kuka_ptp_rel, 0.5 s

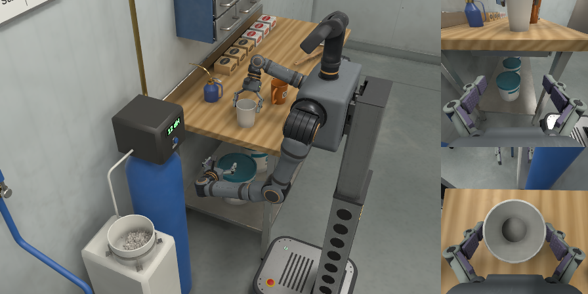R joints 10 38 100 75 -101 106, 455 -254 961, 0 57 -82, 100 0 -1, 106. L joints 6 1 68 81 -82 75, 454 2 841, 8 -98 -20, -100 -9 0, 106. Torso joints 777. Camera -183 1319 2135, 34 -69 -64, -90 -43 -1

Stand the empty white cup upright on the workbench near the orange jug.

R: PTP_REL {A1 5.05, A2 11.44, A3 0.48, A4 12.70, A5 -1.93, A6 3.91}
